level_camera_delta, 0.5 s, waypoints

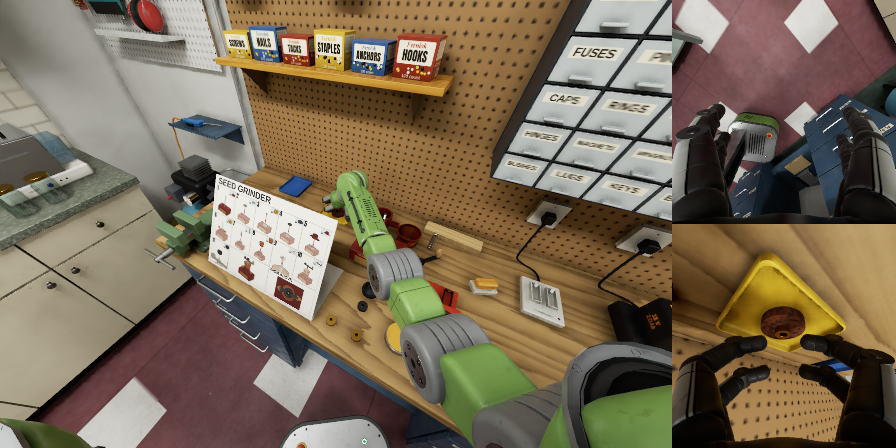R 9 596 714, -16 80 58, -96 0 -27, 32, tips 18 -24 130, 18 24 130, -18 24 130, -18 -24 130. L -677 544 -3, 0 100 0, -25 0 97, 126, tips 18 74 147, 18 -74 147, -18 -74 147, -18 74 147. Base. Head -6 44. Camera 643, 0 70 71, 100 0 0

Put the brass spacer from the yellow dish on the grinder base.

R495520514501500500499i500500500m500500500r500500500 L500500500500500500500 B500500500
